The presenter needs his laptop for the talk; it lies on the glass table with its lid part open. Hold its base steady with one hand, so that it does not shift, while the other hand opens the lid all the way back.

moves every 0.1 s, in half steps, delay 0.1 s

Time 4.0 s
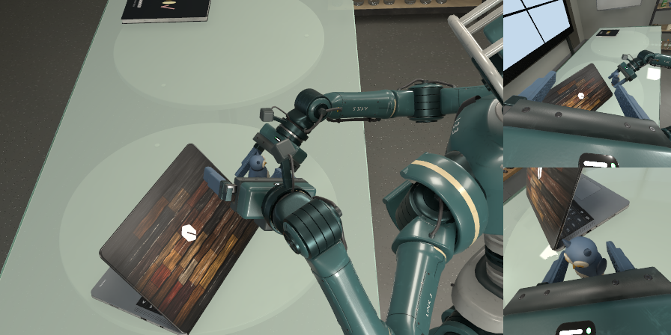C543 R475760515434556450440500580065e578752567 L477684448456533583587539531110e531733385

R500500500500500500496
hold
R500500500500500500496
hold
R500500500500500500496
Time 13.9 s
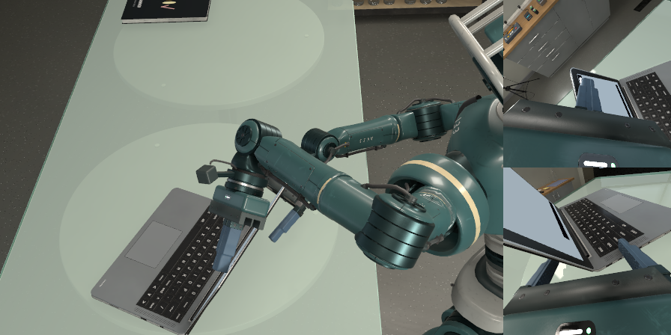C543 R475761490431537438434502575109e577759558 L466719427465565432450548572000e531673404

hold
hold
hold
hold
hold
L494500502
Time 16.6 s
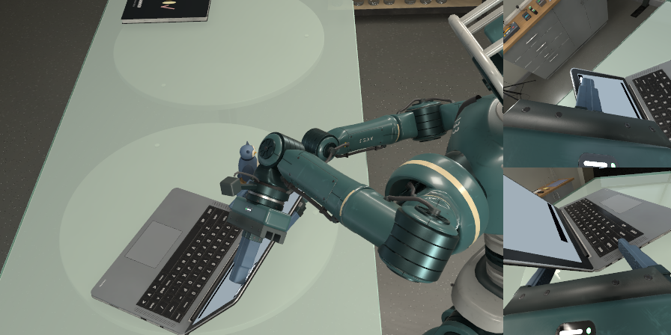C543 R475761490431537438434502575109e577759558 L471722424462563433449546572000e536674401

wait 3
R500518504 L496500500
R506510508 L486490508500500498500
R514500516 L472478515500500498540
R525494527 L465468521500500500540
R535488533 L467462523500500500540
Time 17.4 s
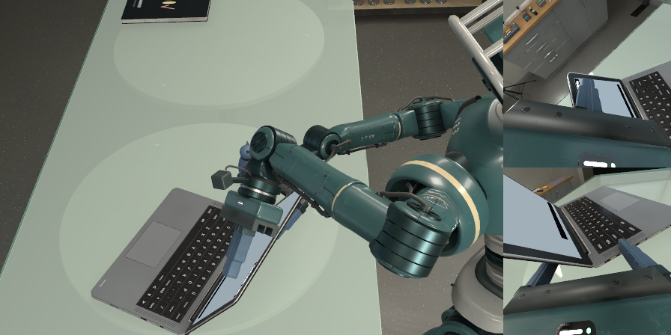C543 R478761493432539438434504575109e579759562 L466718427462564433449546572008e532673403

R543484537 L473456525500500500540
R545484541500500498500 L475454525500500500540
R547480545502500494500 L477454525500500500540
R549474545506500492500 L479452525500500502540
R551468545508500492500 L479452525500500502540
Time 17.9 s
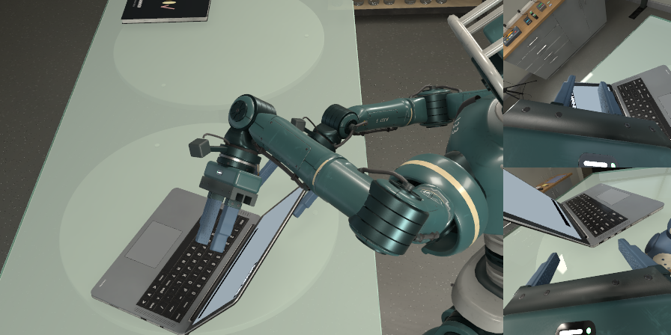C543 R490755504433542439434505575109e586759574 L460706434463564433449546572053e527669410

R551466545508500490500 L481454524500500500540
R547466545508500490500 L483460520500500500540
R543468541508498490500 L488468516500500500539
R535476531506498492500 L492480510
R523484521504500496500 L496490504
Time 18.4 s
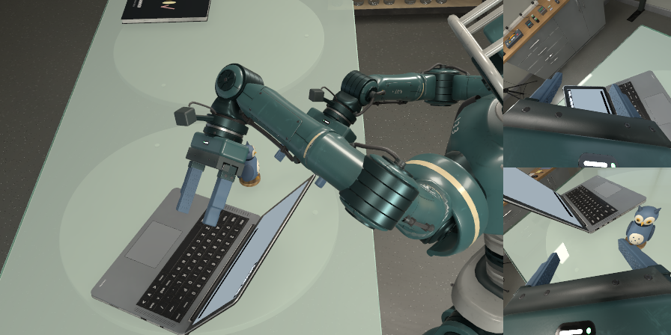C543 R502747514437551442435505575109e591753585 L457697438463564433449546572098e525665417

R512494510502500498500 L498496502
hold
hold
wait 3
L502502498
hold
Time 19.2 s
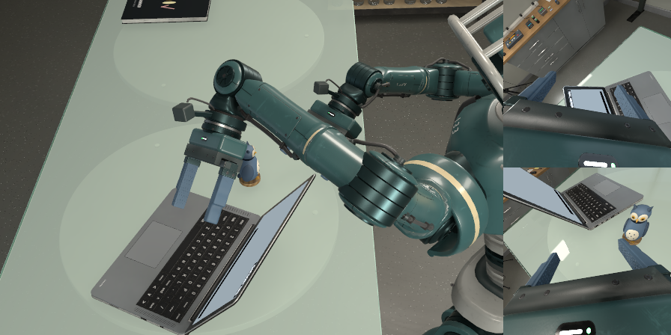C543 R503746516437552442435505576109e592752586 L456696439463564433449546572110e525664417

hold
hold
hold
hold
hold
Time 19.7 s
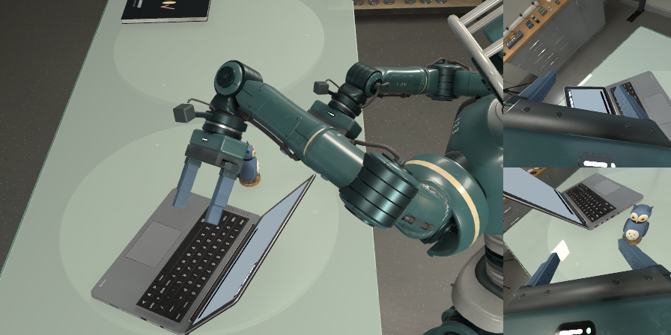C543 R503746516437552442435505576109e592752586 L457697439463564433449546572110e525665417

hold
hold
hold
hold
